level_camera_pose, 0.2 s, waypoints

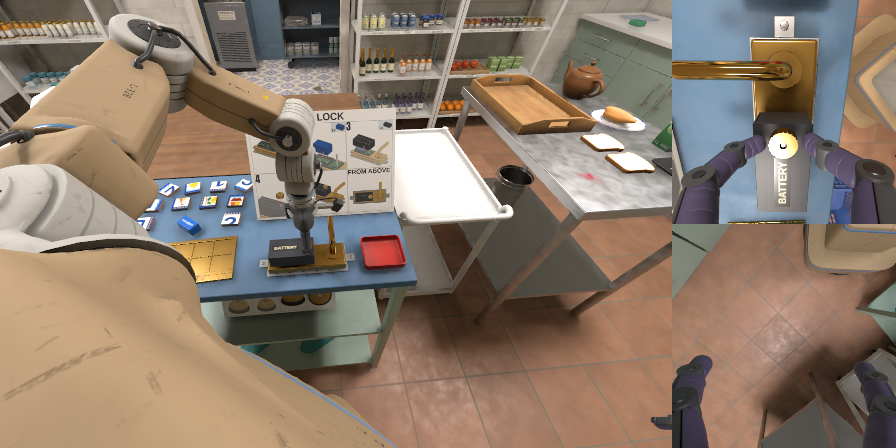R 568 527 6, 0 100 0, -74 0 67, 126, tips 0 -74 146, 0 74 147. L -72 534 419, 0 100 0, 14 0 -99, 32, tips 0 25 146, 0 -24 147. Base. Head 42 48. Camera 1474, 0 74 67, 100 0 0
R642632251500600500426500567126t500500500i500500500 L482634355500600500514500401032t500500500i500500500 B500500500 E500500

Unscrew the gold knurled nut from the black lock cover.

R642632252 L482634355500600500514500401023t500496500i500505500
